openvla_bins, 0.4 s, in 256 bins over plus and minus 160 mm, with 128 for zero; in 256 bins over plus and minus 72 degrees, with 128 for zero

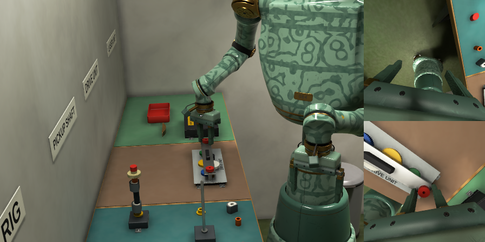R 91 72 1798, 6 93 37, -74 -21 64, 37. L 361 192 1291, 6 92 38, -82 -17 54, 110. Base. Camera 808, -6 -92 -38

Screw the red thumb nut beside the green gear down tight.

127 128 129 123 43 94 87 128 128 128 128 128 128 255 128 128 128
